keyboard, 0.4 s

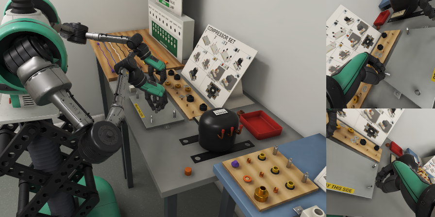R -32 595 923, 1 100 0, 98 -1 18, 2, tips 15 38 124, 24 52 124, 7 57 125, -9 41 58, -21 40 52. L -31 614 1159, 1 100 0, -97 1 25, 2, tips 15 -37 124, 24 -56 125, 6 -53 125, -10 -43 56, -22 -42 51. Base. Camera 1485, 0 55 84, 100 1 0

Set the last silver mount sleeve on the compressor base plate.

R> a7 s2 x2 index 0 1 0 middle 0 -1 -1 ring -1 1 -1 little 0 1 -1 L> x2
